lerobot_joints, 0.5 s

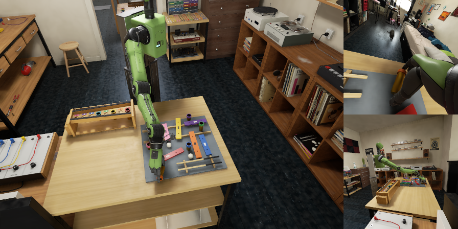R joints 46 31 31 -48 46, 636 -548 32, 13 5 -99, 49 -87 2, 62, tips 15 -6 124, 15 100 126, 6 44 74, -10 40 66. Torso joints 724. Base. Camera 1101 -932 981, -51 53 -68, 74 67 -3
{"j1.pos": 46.4, "j2.pos": 30.5, "j3.pos": 31.0, "j4.pos": -47.8, "j5.pos": 46.1, "grip.pos": 65, "thumb_x.pos": 14.8, "thumb_y.pos": -5.6, "thumb_z.pos": 124.3, "index_x.pos": 14.8, "index_y.pos": 99.7, "index_z.pos": 125.6, "middle_x.pos": 6.0, "middle_y.pos": 43.5, "middle_z.pos": 74.1, "ring_x.pos": -9.8, "ring_y.pos": 40.1, "ring_z.pos": 65.7, "t1.pos": 723.9, "forward.pos": 0.0, "left.pos": 0.0, "turn_left.pos": 0.0}

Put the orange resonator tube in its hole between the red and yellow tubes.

{"j1.pos": 46.7, "j2.pos": 30.5, "j3.pos": 30.6, "j4.pos": -47.7, "j5.pos": 46.0, "grip.pos": 52, "thumb_x.pos": 15.0, "thumb_y.pos": 4.3, "thumb_z.pos": 124.4, "index_x.pos": 14.9, "index_y.pos": 92.2, "index_z.pos": 125.7, "middle_x.pos": 5.9, "middle_y.pos": 43.5, "middle_z.pos": 74.2, "ring_x.pos": -9.9, "ring_y.pos": 40.0, "ring_z.pos": 65.7, "t1.pos": 723.9, "forward.pos": 0.0, "left.pos": 0.0, "turn_left.pos": 0.0}
